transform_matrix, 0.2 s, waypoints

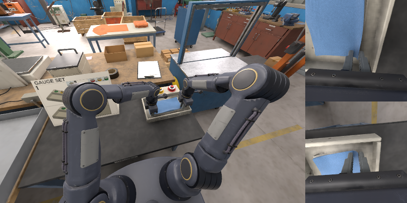R 445 -336 832, 0 0 -100, -100 -2 -1, 14. L 440 -109 833, 0 0 -100, -100 -1 0, 13. Base. Camera 48 -20 1426, 63 -15 -76, -23 -97 0
right matrix: 0.018 -1.000 0.005 0.445 -1.000 -0.018 0.004 -0.336 -0.004 -0.005 -1.000 0.832; gripper: 0.014
left matrix: 0.014 -1.000 -0.002 0.440 -1.000 -0.014 -0.002 -0.109 0.002 0.002 -1.000 0.833; gripper: 0.013
base: 0.000 0.000 0.000

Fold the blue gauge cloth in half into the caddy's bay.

right matrix: 0.018 -1.000 0.002 0.441 -1.000 -0.018 -0.003 -0.337 0.003 -0.002 -1.000 0.834
left matrix: 0.013 -1.000 -0.002 0.437 -1.000 -0.013 -0.003 -0.109 0.003 0.002 -1.000 0.834
